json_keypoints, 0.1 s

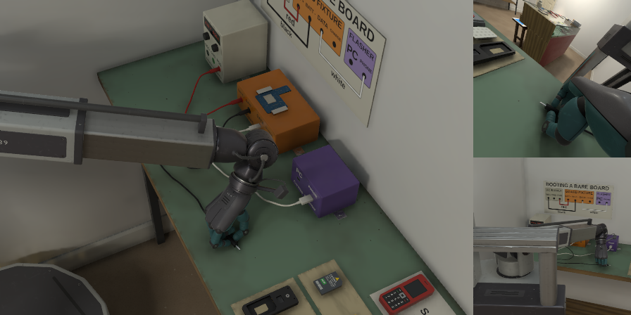R 483 -462 845, 0 -15 -99, -99 10 -1, 0, tips 18 35 104, 19 59 104, 6 36 86, -8 31 78, -18 32 70. Camera -9 -1044 1994, 44 50 -75, 74 -67 -1
{"arm": {"points": [483.3, -443.3, 963.9, 492.8, -462.7, 845.4, 472.9, -460.6, 845.2], "thumb": [17.7, 34.6, 103.7], "index": [18.8, 58.7, 103.6], "middle": [6.2, 36.4, 86.5], "ring": [-8.5, 31.3, 78.2], "little": [-18.3, 32.4, 70.3]}}

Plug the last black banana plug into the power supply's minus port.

{"arm": {"points": [483.2, -443.2, 963.2, 492.8, -462.6, 844.7, 472.4, -460.5, 844.5], "thumb": [17.7, 36.6, 103.8], "index": [19.6, 55.9, 103.0], "middle": [6.1, 36.5, 86.6], "ring": [-8.5, 31.2, 77.7], "little": [-17.9, 32.8, 70.5]}}
